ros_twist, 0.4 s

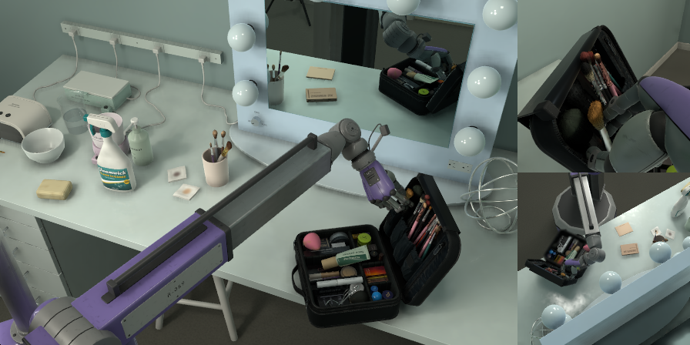R 887 203 183, 67 -21 -71, -35 -93 -6, 21, tips 15 30 122, 23 66 123, 6 66 123, -9 31 77, -18 32 68. Camera 174 -710 1290, 25 70 -67, 93 -37 -4

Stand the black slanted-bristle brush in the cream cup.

twist: {linear: {x: -0.001, y: 0.001, z: 0.002}, angular: {x: 0.00, y: 0.00, z: 0.00}}
gripper: {position: 0.022}
thumb: {thumb_x: 0.002, thumb_y: -0.003, thumb_z: 0.000}
index: {index_x: 0.000, index_y: 0.000, index_z: 0.000}
middle: {middle_x: 0.000, middle_y: 0.002, middle_z: 0.000}
ring: {ring_x: 0.001, ring_y: -0.001, ring_z: 0.003}
little: {little_x: 0.000, little_y: 0.000, little_z: 0.004}
